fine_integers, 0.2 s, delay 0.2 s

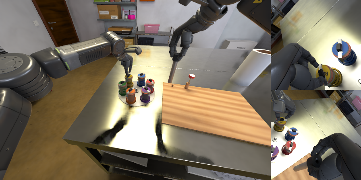R 564 -171 269, 0 0 -100, 97 26 0, 23, tips 15 28 124, 24 64 125, 6 67 125, -10 43 56, -22 42 51. L 701 41 113, 2 1 -100, -95 32 -1, 13, tips 15 -27 124, 15 -66 125, 7 -44 64, -10 -42 57, -22 -41 52. Base. Head 0 30. Camera 174 -1 415, 76 0 -65, 0 -100 0
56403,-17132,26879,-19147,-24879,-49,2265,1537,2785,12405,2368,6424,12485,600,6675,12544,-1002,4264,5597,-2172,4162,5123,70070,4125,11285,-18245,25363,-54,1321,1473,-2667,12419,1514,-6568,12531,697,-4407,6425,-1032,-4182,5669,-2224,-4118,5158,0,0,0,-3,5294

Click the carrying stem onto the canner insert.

56975,-15641,26524,-19352,-24697,-67,772,1580,4698,11797,2234,5900,12383,578,5363,11982,-1014,4293,5575,-2121,4120,5148,67165,8300,15382,-18398,25286,-2,1593,1484,-2457,12417,1462,-6819,12532,598,-4284,7212,-1037,-4023,6294,-2148,-3984,5647,1,-11,3,11,5276
